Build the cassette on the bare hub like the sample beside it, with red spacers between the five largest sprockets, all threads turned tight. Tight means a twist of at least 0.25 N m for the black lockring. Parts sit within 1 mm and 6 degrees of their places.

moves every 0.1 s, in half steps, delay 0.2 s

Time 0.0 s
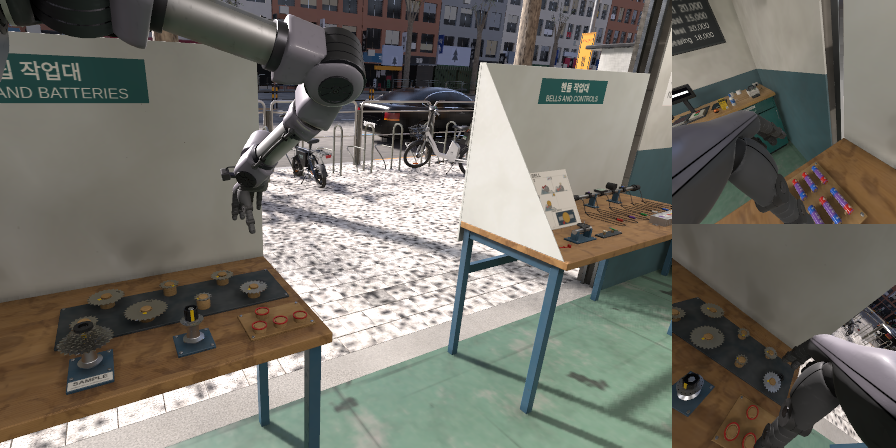C520 R445589495500600500453500588096t515488623i526605624m505606625r484606622l460602603e500498419 L221599424478593530594513530096t515512623i526395624m505394625r484394622l460398603e306559352

hold
B500498499
B501493498
B503487496
B504480493
B505472491
B506466489
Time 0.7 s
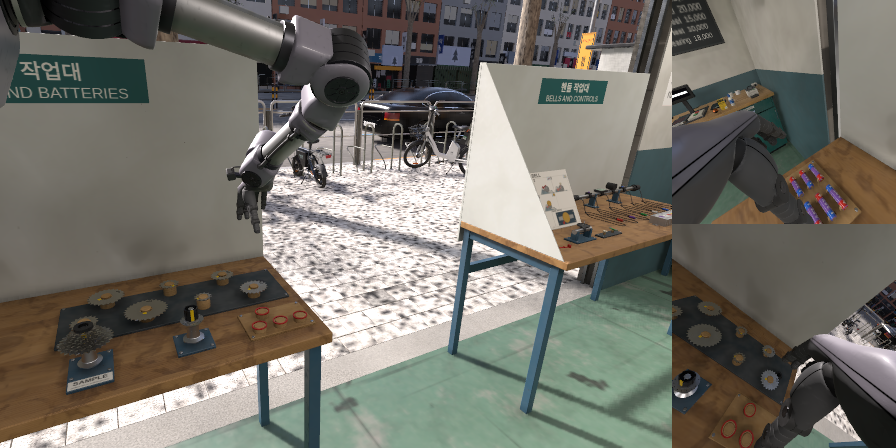C520 R451589498500600500454500589096t515488623i526605624m505606625r484606622l460602603e505498420 L225599429478593531595513529096t515512623i526395624m505394625r484394622l460398603e310559356

B507461487
B508456485
B509450484
B510444482
B510441481
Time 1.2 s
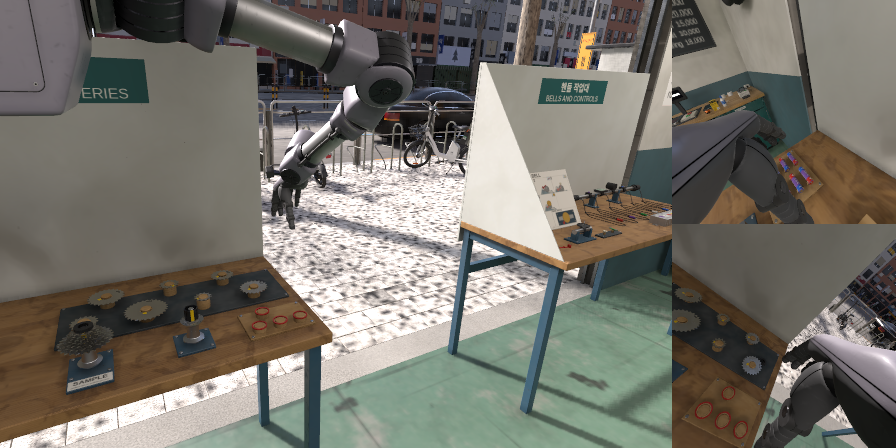C520 R476589507500600500458500591096t515488623i526605624m505606625r484606622l460602603e526498427 L247599450479593532596513524096t515512623i526395624m505394625r484394622l460398603e328559373

B511438480
B512434478
B512431477
B512430477
B512428477
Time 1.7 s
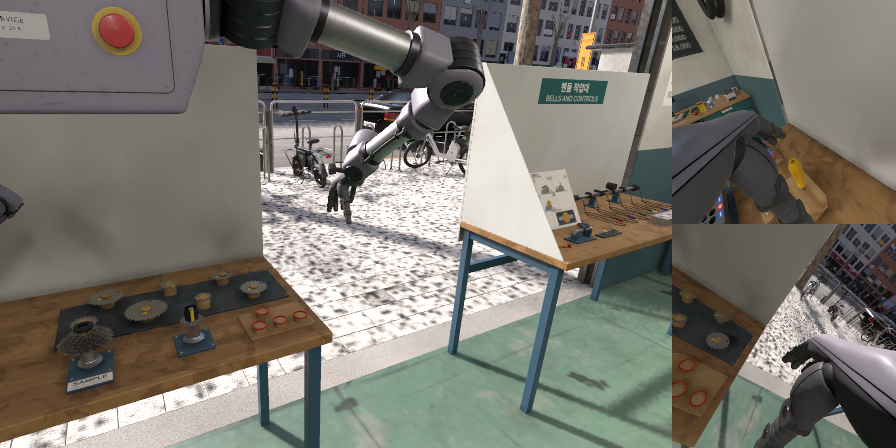C520 R516589521500600500465500594096t515488623i526605624m505606625r484606622l460602603e559498437 L283599481482593533598513517096t515512623i526395624m505394625r484394622l460398603e357559398

B512426476
B512427476
B512427476
B512429477
B512430477
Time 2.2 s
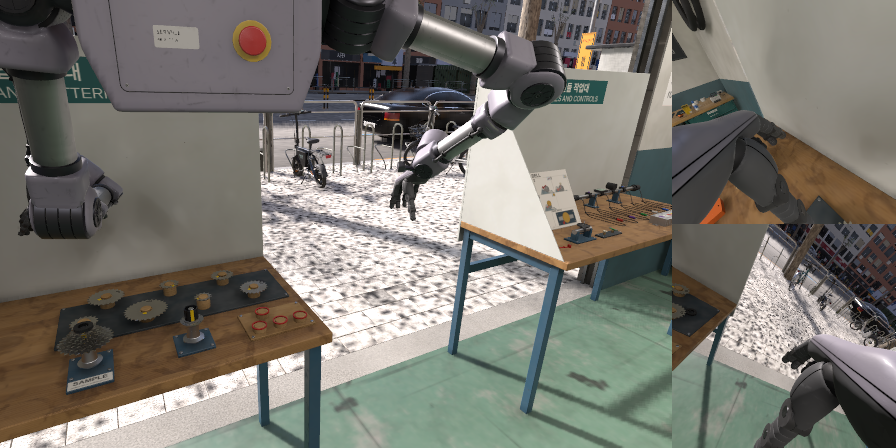C520 R561589531500600500474500596096t515488623i526605624m505606625r484606622l460602603e597498444 L326599512485593535599513508096t515512623i526395624m505394625r484394622l460398603e393559423

B512433478
B511436479
B511440480
B510446482
B509449483
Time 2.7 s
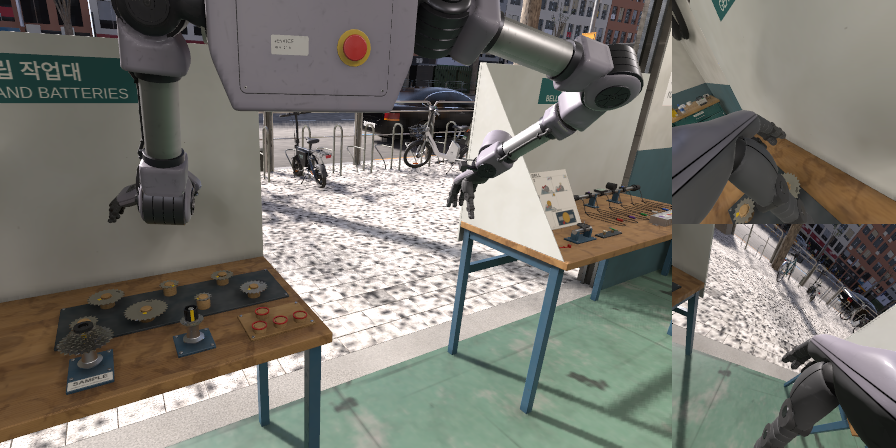C520 R604589537500600500482500598096t515488623i526605624m505606625r484606622l460602603e632498447 L368599537488593536599513500096t515512623i526395624m505394625r484394622l460398603e427559443

B508454485
B507461487
B506467489
B505473491
B504479493
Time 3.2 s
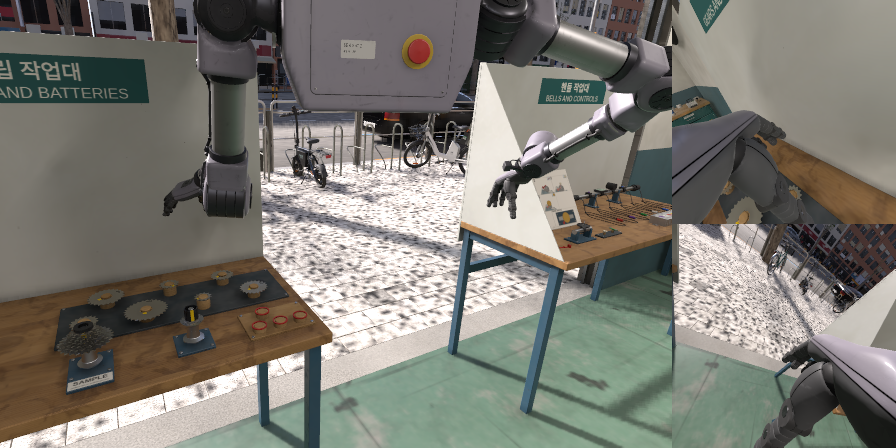C520 R632589539500600500487500599096t515488623i526605624m505606625r484606622l460602603e655498448 L396599552490593536599513495096t515512623i526395624m505394625r484394622l460398603e450559455

B502486496
B501493498
hold
hold
hold
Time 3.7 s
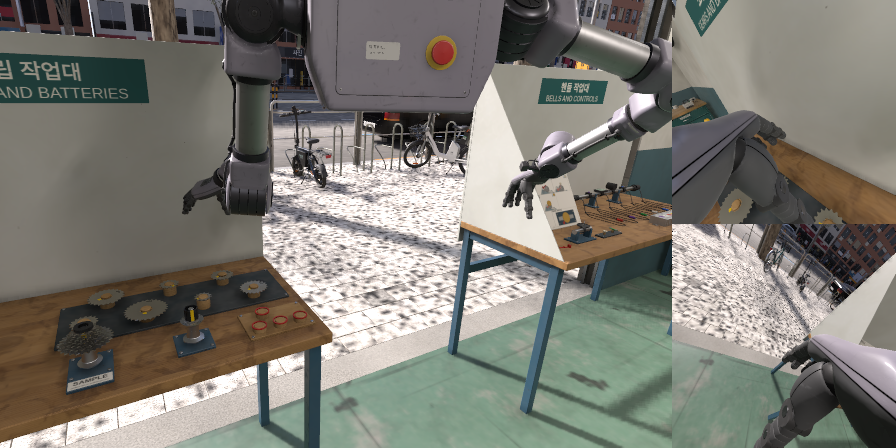C520 R640589540500600500488500599096t515488623i526605624m505606625r484606622l460602603e662498448 L404599556490593536599513493096t515512623i526395624m505394625r484394622l460398603e457559458

hold
hold
R500506500e500506500 L500506500
R500518500e500518500 L500518500e500518500
R500534500e498538497 L500534500e500534500
R500548500e492570486 L500546500e500542500
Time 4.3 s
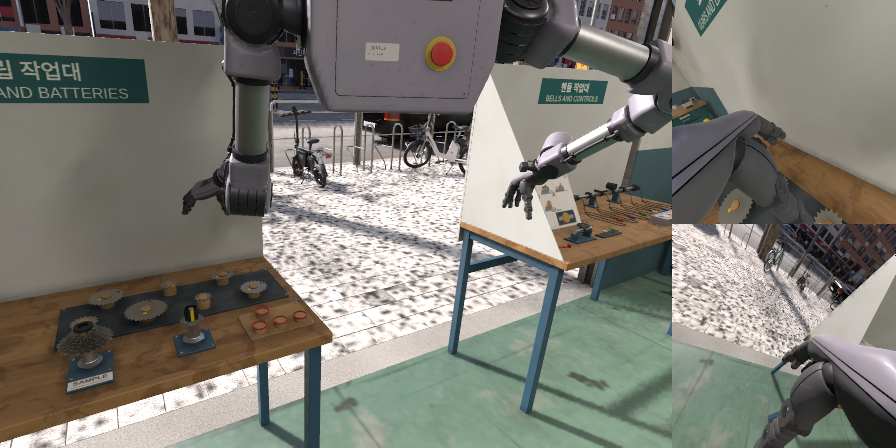C520 R640590539500600500488500599096t515488623i526605624m505606625r484606622l460602603e662500448 L404601556490593537599513493096t515512623i526395624m505394625r484394622l460398603e457561458

R498556501e486592476 L500556500e500544500
R498550501e491572487 L500548500e500542500
R500542500e499546498 L500540500e500542500
R503538500e501536502 L501540502e500542500
R500532500e508516511 L500534500e500540500
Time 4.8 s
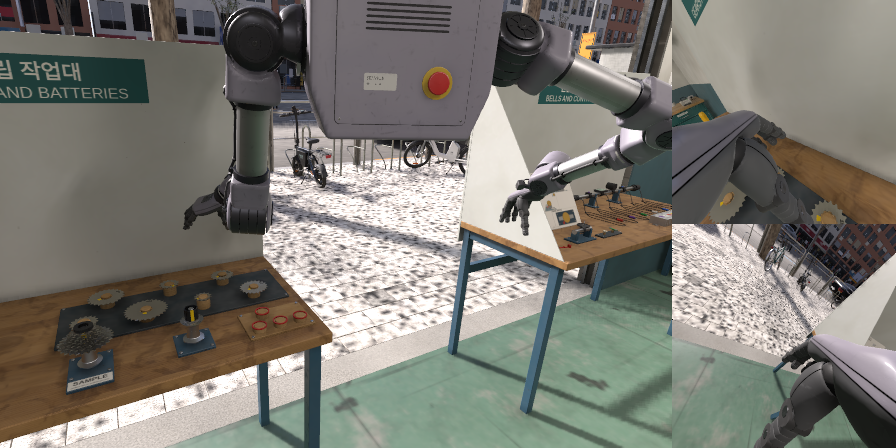C520 R640603539500600500488500599096t515488623i526605624m505606625r484606622l460602603e660517445 L404614556490593537599513493096t515512623i526395624m505394625r484394622l460398603e457572458

R500518500e516484526 L500518500e500532500
Re512480521 Le499516498
R500500500
hold
hold
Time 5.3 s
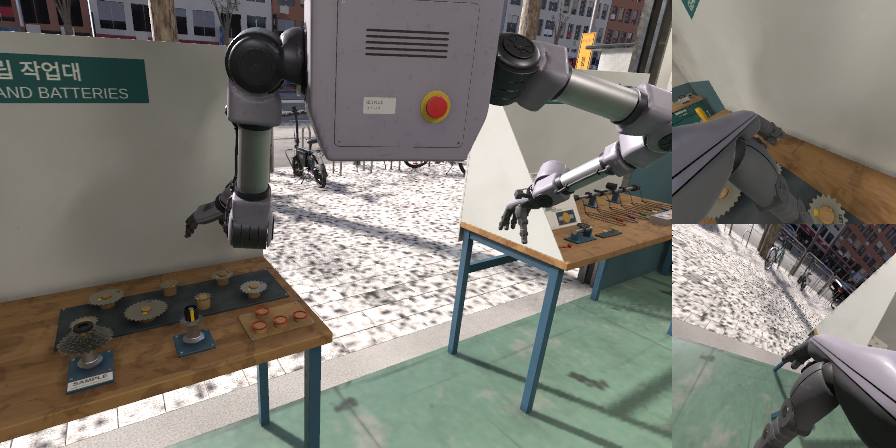C520 R640608540500600500488500599096t515488623i526605624m505606625r484606622l460602603e662517448 L404618556490593537599513493096t515512623i526395624m505394625r484394622l460398603e457578458

hold
Lt500502500i500497499m500499500
Lt500509496i501489494m500493496r500497498l500499499
Lt500517491i502482489m500484490r499492496l499493496
Lt500520488i502479484m500478484r498483489l497487490
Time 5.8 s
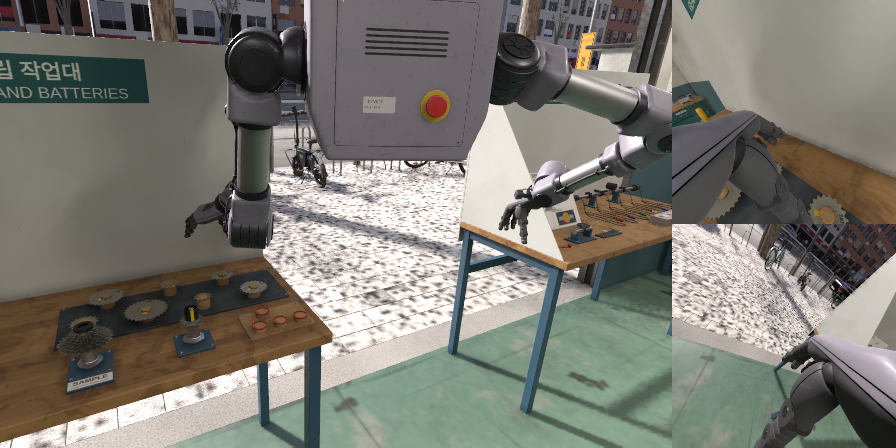C520 R640608539500600500488500599096t515488623i526605624m505606625r484606622l460602603e662517448 L404618556490593537599513493096t515515622i526391623m505392625r484393621l460398603e457578458

Lt500517488i502482485m500480484r498477483l495480482
Lt500510491i501489489l496481481
Lt500505495i501494493l497487486
Lm500498498r500496496
hold
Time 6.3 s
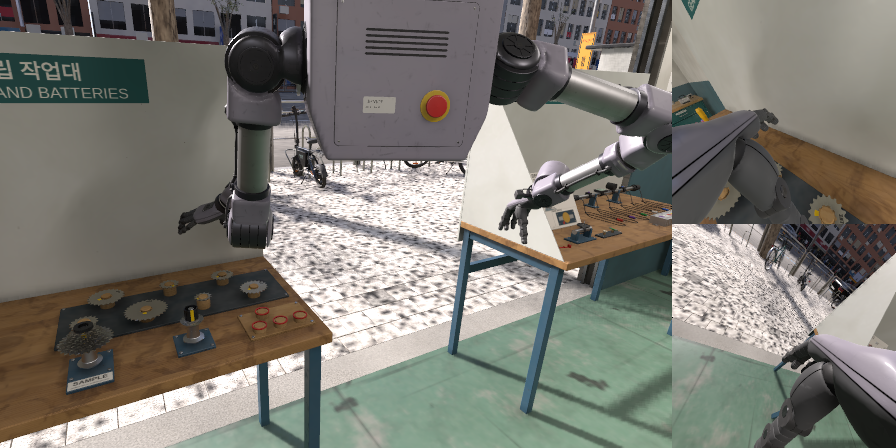C520 R640608539500600500488500599096t515488623i526605624m505606625r484606622l460602603e662517448 L404618556490593537599513493096t515537607i529368606m505367606r481368604l456377585e457578458

L502500486500500503500l500499499
L506500464499502506500
L511504436497504510500
L515504414495506513500
R500500500 L519504399494508516500
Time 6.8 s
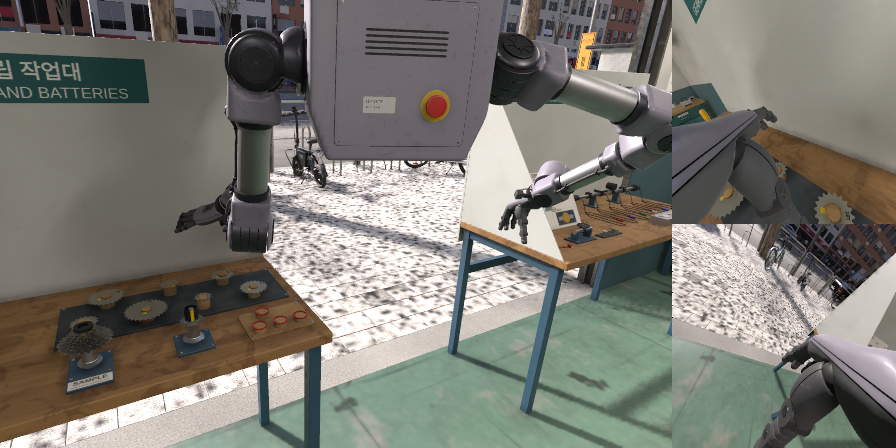C520 R640608540500600500488500599096t515488623i526605624m505606625r484606622l460602603e662517448 L405618549487593536598517492096t515537607i529367604m505367605r481367602l455375582e458580450

L519504396495508518500
L518504397495508518500
L518504397494508516500
L518506394495508518500
L519506396495506518500
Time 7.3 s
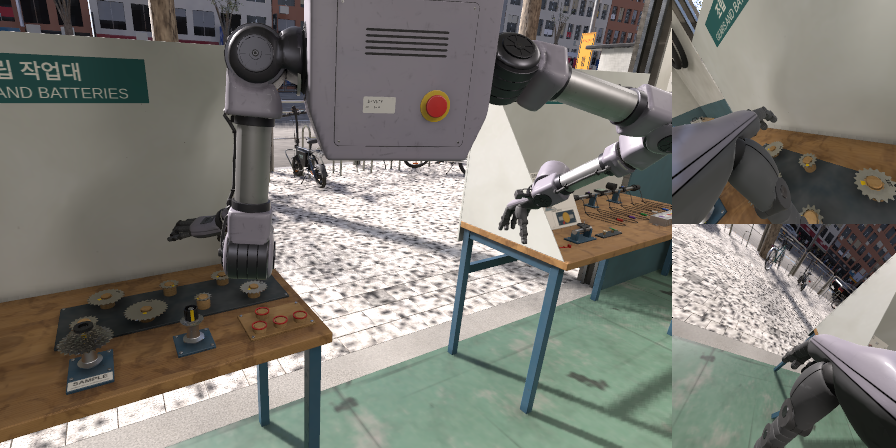C520 R640608540500600500488500599096t515488623i526605624m505606625r484606622l460602603e662518448 L409619521475591533594531484096t515537607i529367604m505367605r481367602l455375581e463581422

L521508397495506518500
L518508397497508517500
L518510394497508517500
L518508397497508517500
L519508401497506517500
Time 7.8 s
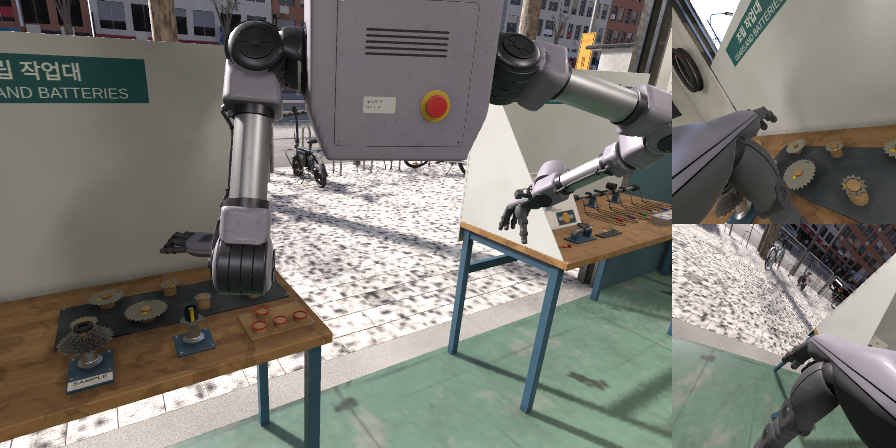C520 R639608539500600500488500599096t515488623i526605624m505606625r484606622l460602603e662518448 L414621493462587531586546476096t515537607i529367604m505367605r481367602l455375581e466571394

L516508398497506517500
L512508420498506514500
L510506444500504510500
L505504472501502504500
L502502489
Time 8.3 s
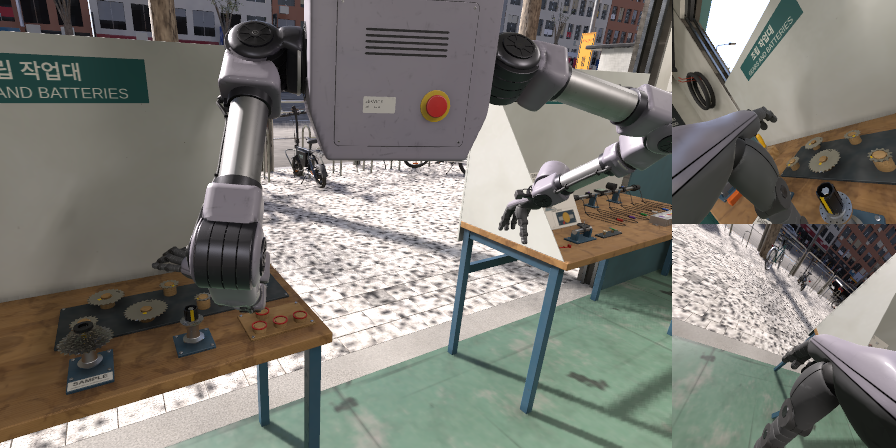C520 R640608539500600500488500599096t515488623i526605624m505606625r484606622l460602603e662518448 L418622471452582532577557471096t515537607i529367604m505367605r481367602l455375581e465559377

hold
hold
L482506515494500495500
L461512532488500486500
L441516549484498477500
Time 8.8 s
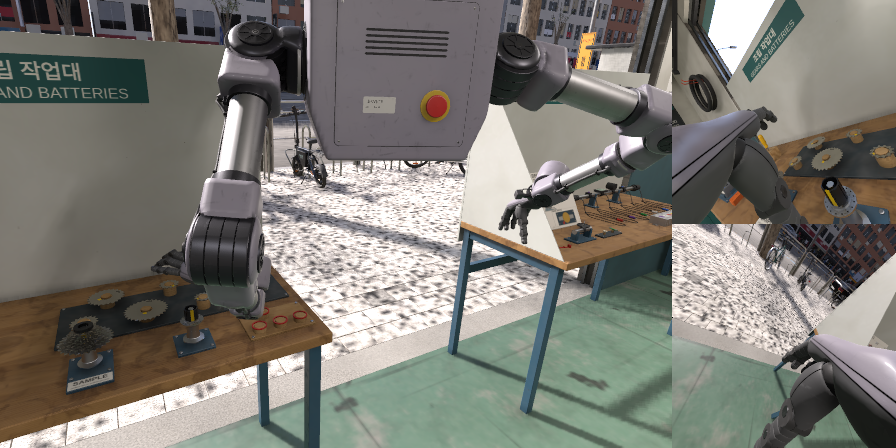C520 R640608539500600500488500599096t515488623i526605624m505606625r484606622l460602603e662518448 L417623470453583531578555470096t515537607i529367604m505367605r481367602l455375581e464559377

L431522558480498472500
L424524566480498472500
L417526570480498475500
L416528572480498475500
L416530572480498475500
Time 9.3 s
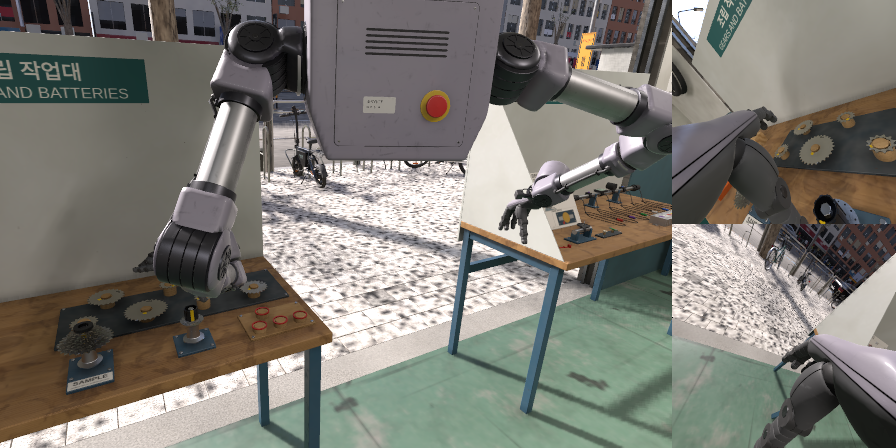C520 R639608540500600500488500599096t515488623i526605624m505606625r484606622l460602603e662518448 L399629485474595516588530464096t515537607i529367604m505367605r481367602l455375581e446566391

L416534569482498478500
L420544566483498480500
L429560560487498482500
L443572548491498487500
L460576533493498493500
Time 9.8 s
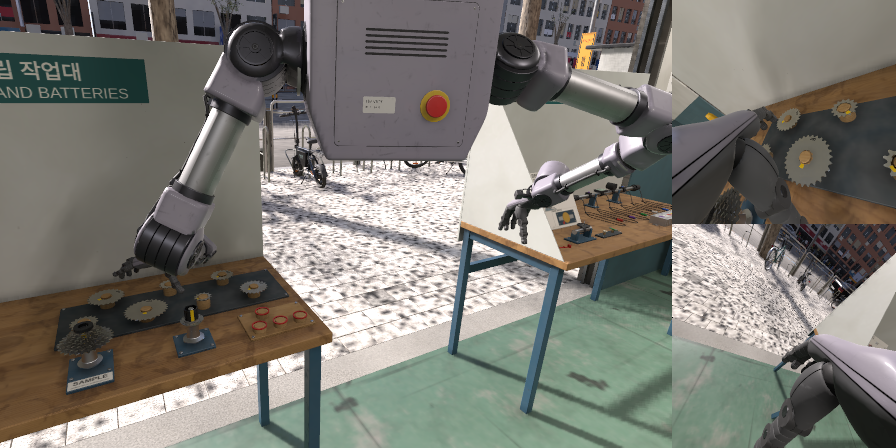C520 R639608540500600500488500599096t515488623i526605624m505606625r484606622l460602603e662518448 L378641502494600501592505462096t515537607i529367604m505367605r481367602l455375581e430571418

L476568522495500496500
L490556510
L497544502
L502522499
L502508499
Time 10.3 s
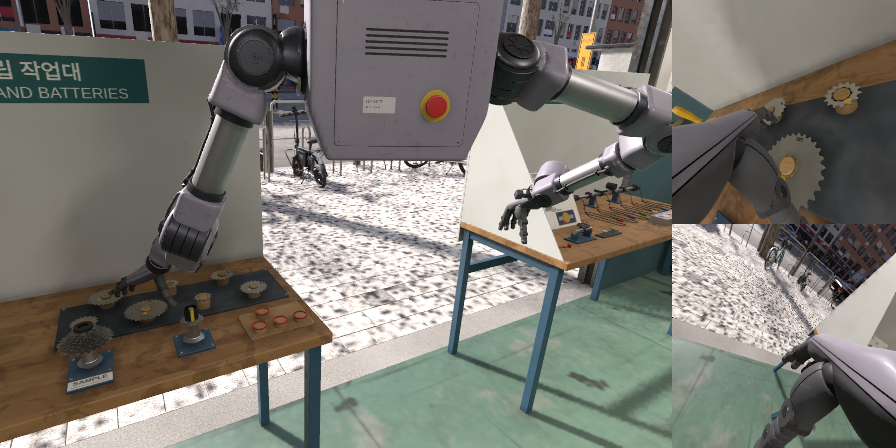C520 R640608540500600500488500599096t515488623i526605624m505606625r484606622l460602603e662518448 L372657508499600497593500462096t515537607i529367604m505367605r481367602l455375581e433575435

hold
hold
hold
L502504499
L500510497
L500514497
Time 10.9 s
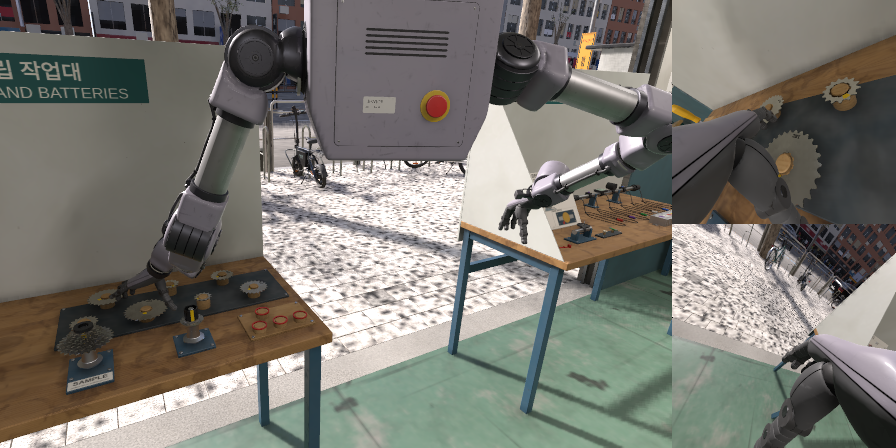C520 R640608540500600500488500599096t515488623i526605624m505606625r484606622l460602603e662518448 L372659508499600497593500462096t515537607i529367604m505367605r481367602l455375581e433575436

L502516499
L500518500
L499520498
L499518498
L500514500
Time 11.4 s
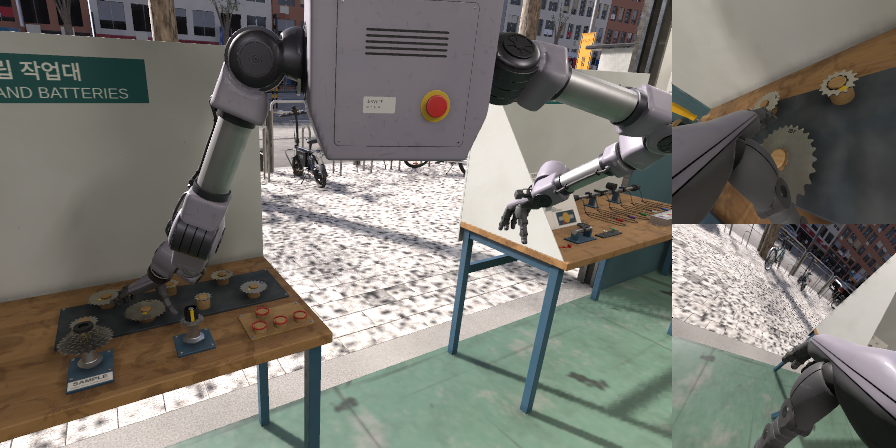C520 R640608540500600500488500599096t515488623i526605624m505606625r484606622l460602603e662518448 L372663507499600497593500462096t515537607i529367604m505367605r481367602l455375581e434575439

L501508502
L502504499
hold
Lt500499501i500502502m500502502r500502502l500502503
Lt500495503i499506505m500505505r501506505l501505506
Lt500493507i499509508m500508508r501509508l502507509
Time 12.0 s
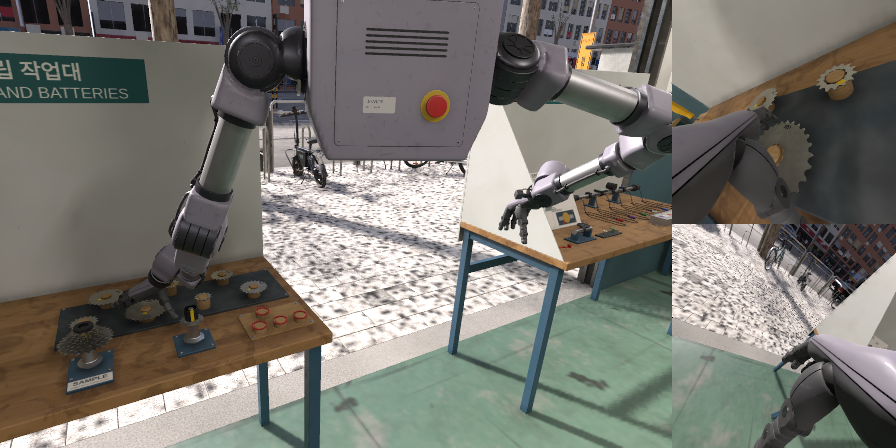C520 R640608539500600500488500599096t515488623i526605624m505606625r484606622l460602603e662518448 L372665507499600497593500462096t515537607i529367604m505367605r481367602l455375582e435575441

Lt500489509i499511509m500510509r501511509l502509509
Lt500489508i499511509m500511509r501511509l502509509
Lt500489506i500499499m500512508r501511508l502510509
Lt500491505m500512508r501511507l502510508
Lt500494503m500499499r501511507l502510507
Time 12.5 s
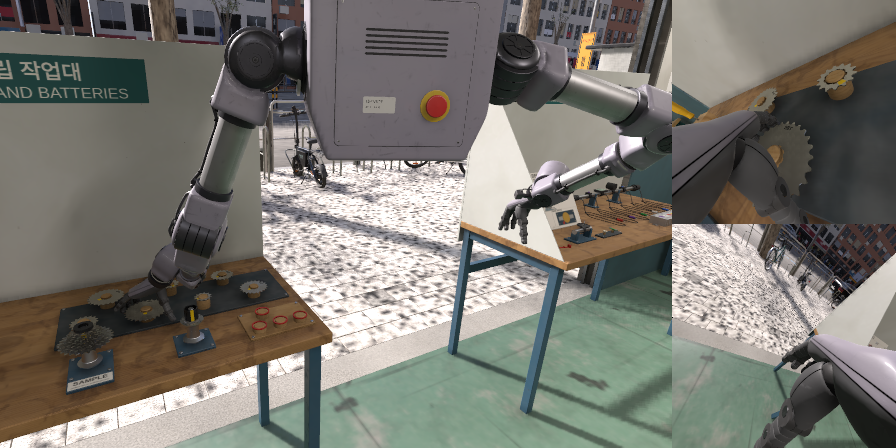C520 R639608540500600500488500599096t515488623i526605624m505606625r484606622l460602603e662518448 L372665507498600497593500462096t515525616i528378614m505379617r483380614l458386594e435575441

Lr500499499l502509506
Lt500498500m500497496l502508505
Lt500497501l502508504
Lt500496502l502507503
Lt500496502l500499499
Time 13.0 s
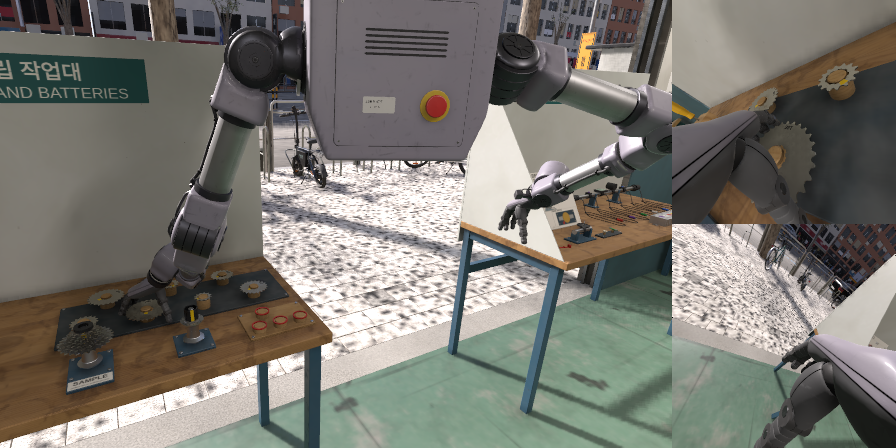C520 R640608539500600500488500599096t515488623i526605624m505606625r484606622l460602603e662518448 L372665507499600497593500462096t515517621i528374611m505379616r483383616l461401605e435575441

Lt500499501l499494497
Lt500499500l498493496
Lt500497501
Lt500493502
Lt500491502l500498499
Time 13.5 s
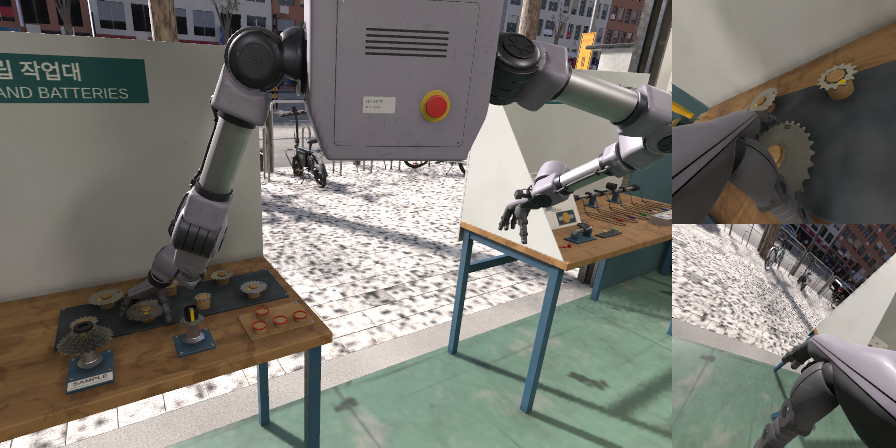C520 R639608540500600500488500599096t515488623i526605624m505606625r484606622l460602603e662518448 L372665507499600497593500462096t515513623i528374611m505378616r483383615l460397603e435575441

Lt500492501
hold
Lt500501500
Lt500504500
hold
Lt500499500
Lt500499499i500504502m500503501l498492494
Lt500487501i500509505m500506502
Lt500479502i500512506m500508503r500502501
Li500510504
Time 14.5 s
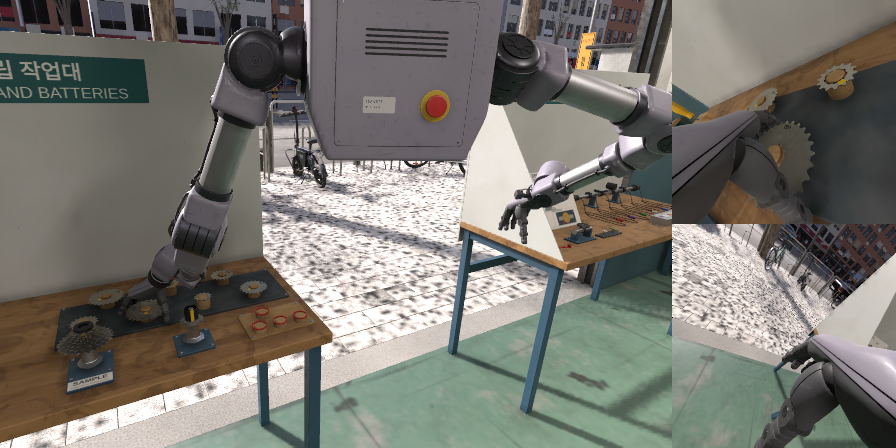C520 R639608540500600500488500599096t515488623i526605624m505606625r484606622l460602603e662518448 L372665507499600497593500462096t515505624i528376612m505379616r483383615l459391598e435575441

Li500508504m500507502l500501501
Lt501487501i500508504r500502501l500501501
Li500508504
Li500508504
L500502503i500508504
L499500506
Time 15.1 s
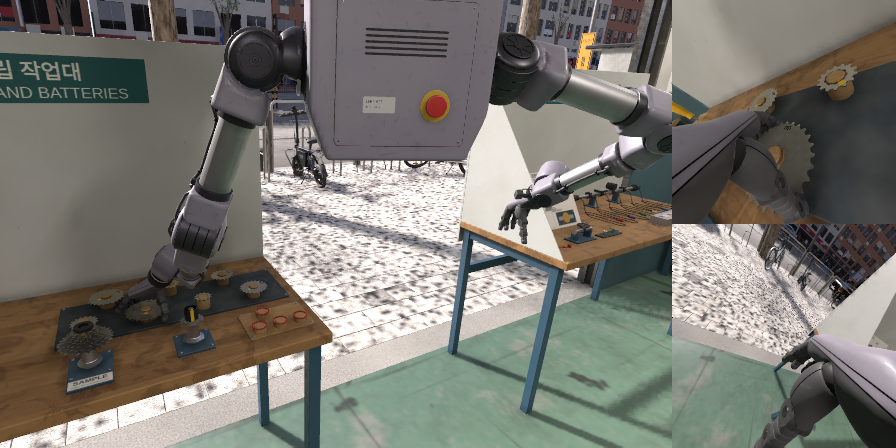C520 R639608540500600500488500599096t515488623i526605624m505606625r484606622l460602603e662518448 L372665507499600497593500462096t515498625i528379613m505381617r483383616l458388596e435575441

L498496504
L500494503
hold
hold
hold
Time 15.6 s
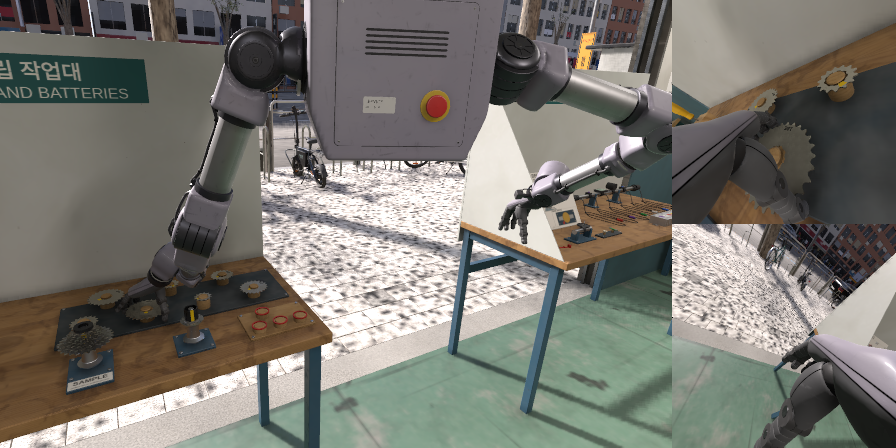C520 R640608539500600500488500599096t515488623i526605624m505606625r484606622l460602603e662518448 L372665508499600497593500462096t515499624i528380614m505382617r483384616l458388596e435575441

hold
Li500507503r500501500
hold
hold
L500480500i500506502r500502501
L502458499
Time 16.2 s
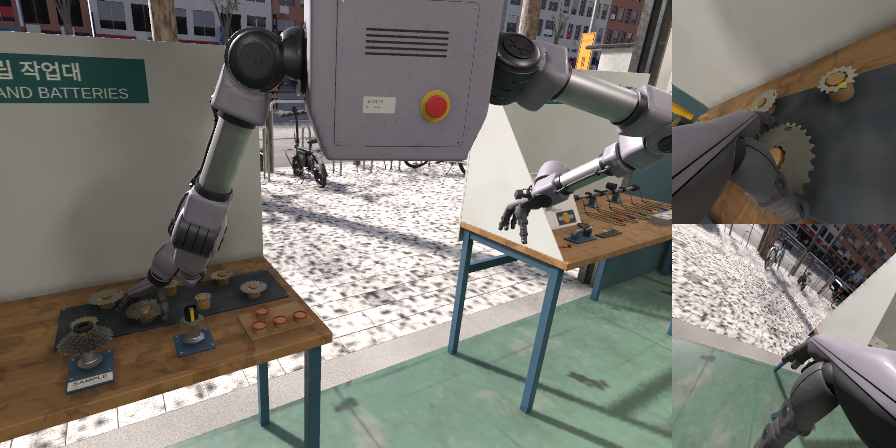C520 R640608539500600500488500599096t515488623i526605624m505606625r484606622l460602603e662518448 L372664508499600497593500462096t515499624i528380614m505382617r483384615l458388596e435575441

L508434494500498500500i500506503r500503501
L518416487i500506503r500502501
L531414481500498500500
L543416474500498500500
L559436466499494498500
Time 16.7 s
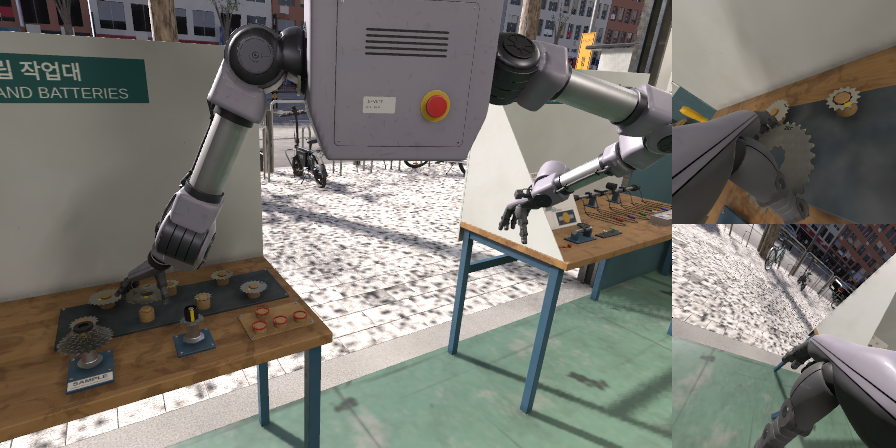C520 R640608540500600500488500599096t515488623i526605624m505606625r484606622l460602603e662518448 L376647505498600498593501464096t516499624i528380614m505382617r483384616l458388596e431573426

L570454458499492498500i501507503r499501500
L580476454500490497500i501506503r499501500
L582492450500490497500i501506503r499501500
L586500449500488497500i501506503r499503501
L585502450500488500500i501507503r499503501
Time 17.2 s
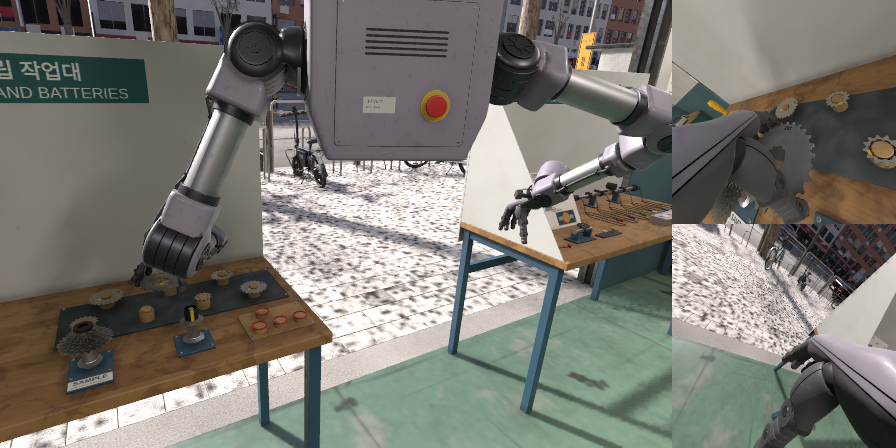C520 R640608539500600500488500599096t515488623i526605624m505606625r484606622l460602603e662518448 L395636494500600498596500471096t516499624i528380614m505382617r483384615l458388596e438572409

L575510457500488500500i501507503r499503501
L561520465500490497500i501506503r499503501
L537530476500494497500t500486501i501506503r499502501
L522538487500496500500i501506502r499502501
L511538495500498500500i501506502r499502501
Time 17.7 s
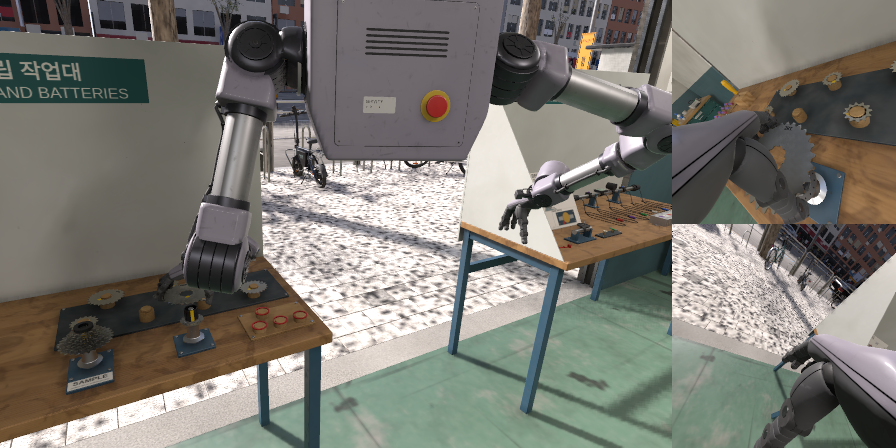C520 R640608539500600500488500599096t515488623i526605624m505606625r484606622l460602603e662518448 L412640484501600499598499480096t516499624i528380614m505382617r483385616l458388596e456574401

L504532499t500487501i501506502r499503501
L497516500i501506503r499503501
Li501506503r499503501
L500500500i501506503r499502501
Li501506503r499502501
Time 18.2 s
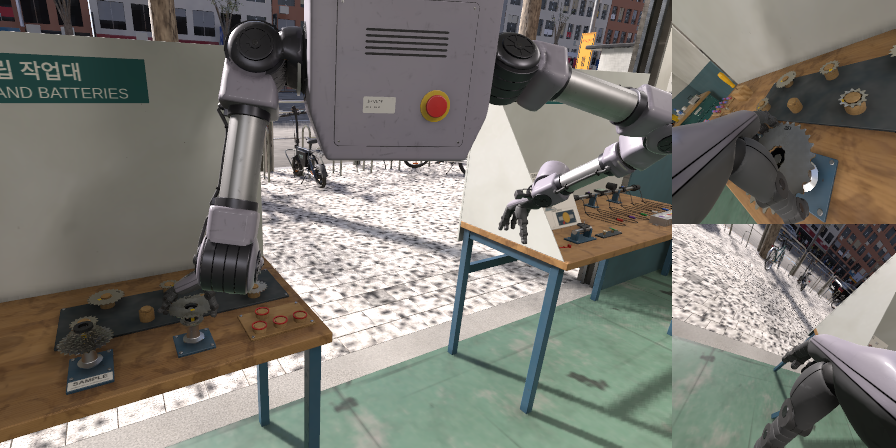C520 R640608540500600500488500599096t515488623i526605624m505606625r484606622l460602603e662518448 L414647483501600499598499481096t516498624i528380613m505382617r483385616l458388596e459575403

Li501506503r499502501
Li501506503r499503501
Li501506503r499503501
Li501506503m500505501r499503501
Li501506503r499502501
L500500500497500500500i501506502r499502501
L497500500494500499500i501506502r499502501
L498500501494500499500i501506502r499503501
Li501505503r499503501
Li501505503r499503501
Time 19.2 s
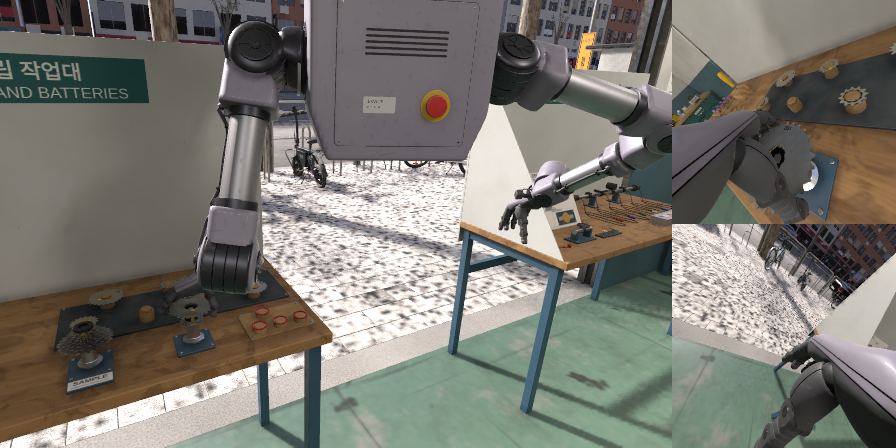C520 R640608540500600500488500599096t515488623i526605624m505606625r484606622l460602603e662518448 L414647483501600496598498481096t516498624i528380613m505382617r483385616l458388596e458575404

Li502505503r499503501
Li502506503r499502501
L500500500i502506503r499502501
L500502500i502506503r499502501
Li502506502r499503501
L500502500i502506502r499503501
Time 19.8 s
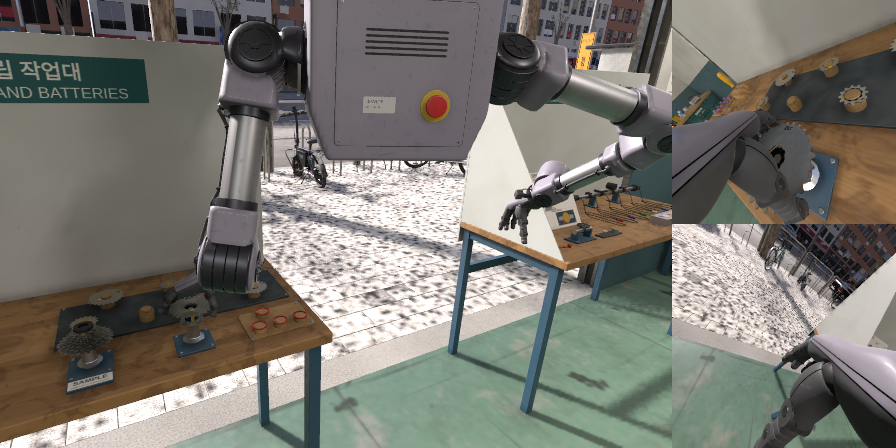C520 R640608540500600500488500599096t515488623i526605624m505606625r484606622l460602603e662518448 L414647483501600495598498481096t516498624i528380613m505382617r483385616l458388596e459575404

Li502505502r499503501
Li502505503r499503501
L500500500i502505503r499502501
L500502500i502506503r499502501
Li502506503r499502501
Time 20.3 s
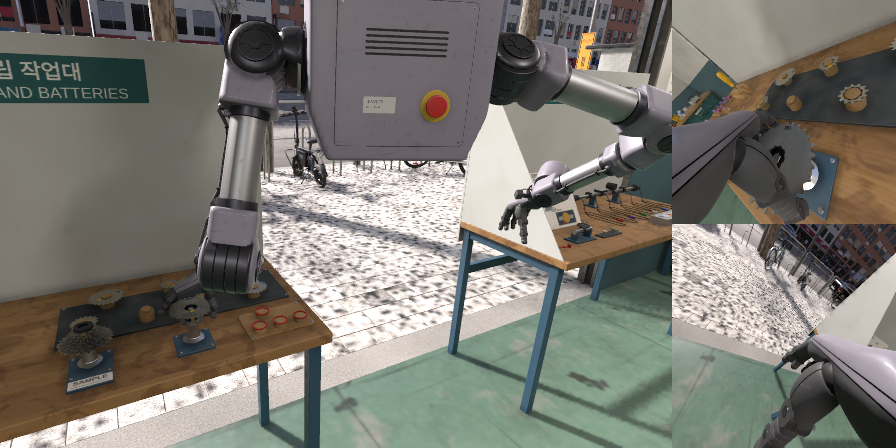C520 R640608539500600500488500599096t515488623i526605624m505606625r484606622l460602603e662518448 L414647483501600495598498481096t516498624i528380613m505382617r483385616l458388596e459575404

L500502500i502506503r499503501
L500502500i502506502r499503501
L500502500i502506502r499503501
L500502500i502505502r499503501
Li502505503r499503501
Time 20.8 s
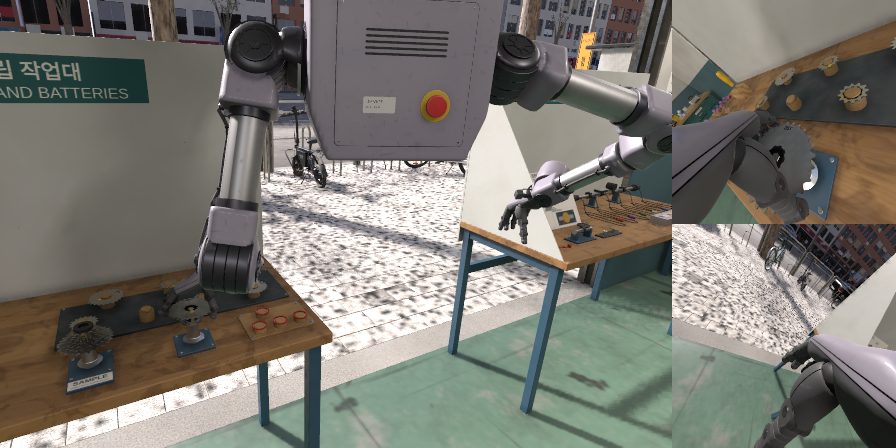C520 R640608540500600500488500599096t515488623i526605624m505606625r484606622l460602603e662518448 L414648483501600495598498481096t516498624i528380613m505382617r483385616l458388596e459575404

Li502505503r499502501
Li502505503r499502501
Li502505502r499502501
Li502505502r499503501
Li502505502r499503501
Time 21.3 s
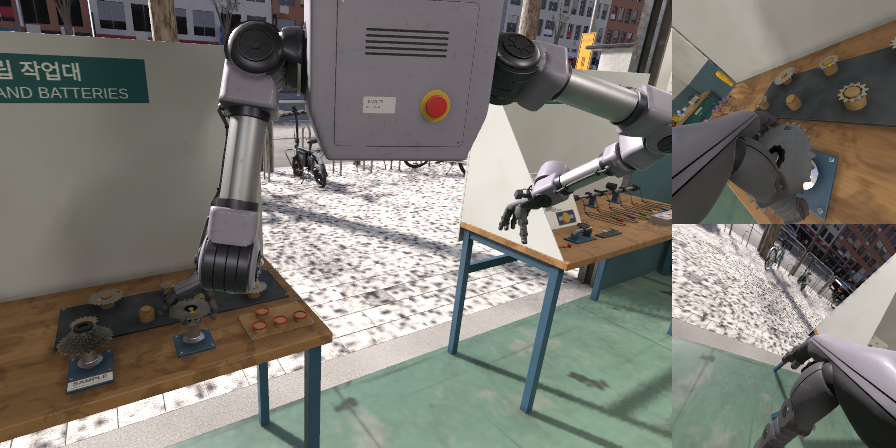C520 R640608539500600500488500599096t515488623i526605624m505606625r484606622l460602603e662518448 L414648483501600495598498481096t516498624i528380613m505382617r483384615l458388596e459575404

Li502505503r499503501
L500500500i502505503r498503501
L500508500i502505503r498502501
L500514500t499487501i502505502r498502501
L500518500i502505502r498502501
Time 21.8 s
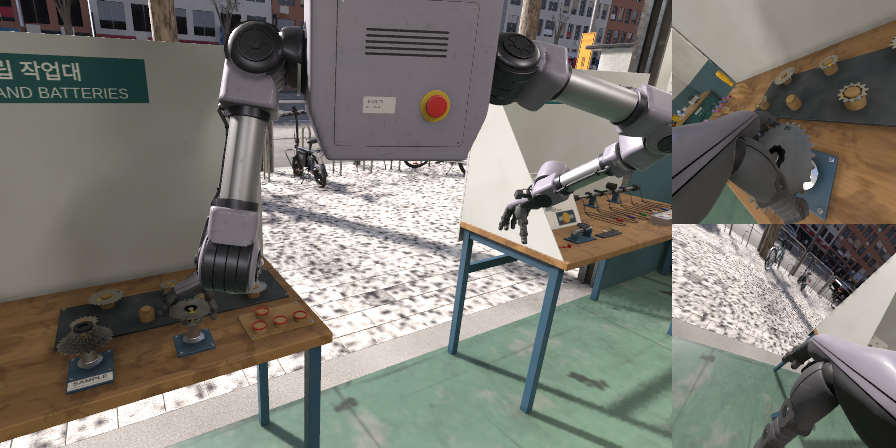C520 R640608539500600500488500599096t515488623i526605624m505606625r484606622l460602603e662518448 L414649483501600495598498481096t516498624i528380613m505382617r483385615l458388596e459576404

L500522500i502505502r498503501
L500522500i502505502r498503502
L500518500t501487501i502505502r498503502
L500510500i502505502r498504502
Lt500490501i502504502m500504501r499502501
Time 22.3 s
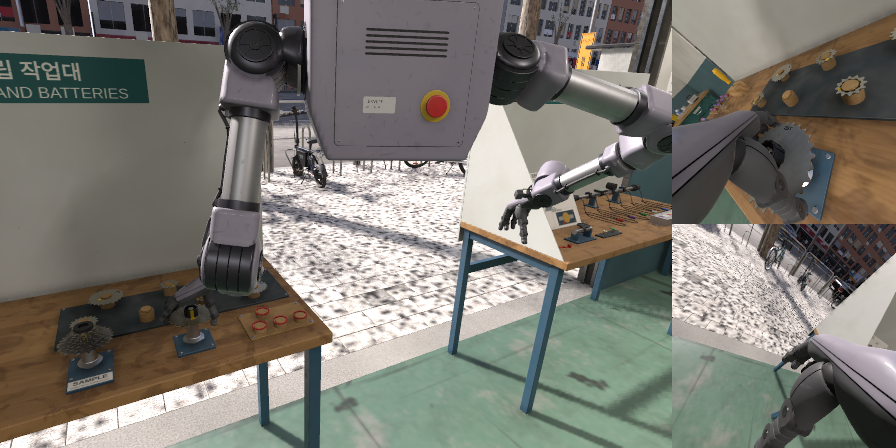C520 R640608540500600500488500599096t515488623i526605624m505606625r484606622l460602603e662518448 L414654483501600495598498481096t515498624i528380613m505382617r483384616l458388596e459576406

Lt500497501i501501501m500501501r500501500
Lt499500500i500499500m500499500r500499499
Lt499501499i500499499m500499499l500499499
Lt499500500r500499499
Lt500501500i500499498m500499498r500499499l500498498
